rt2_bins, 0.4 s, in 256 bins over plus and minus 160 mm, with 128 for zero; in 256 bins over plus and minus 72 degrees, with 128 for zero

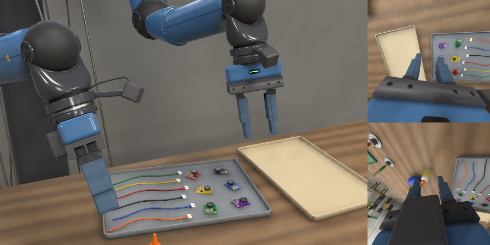R 587 -160 120, 44 5 -90, -82 43 -37, 44. L 608 154 142, 29 -3 -96, -63 -76 -16, 37. Base. Camera 1019 -391 455, -69 60 -41, 66 75 1

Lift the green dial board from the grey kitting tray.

0 127 134 123 127 123 132 215 120 70 77 129 146 130 179 128 128 128
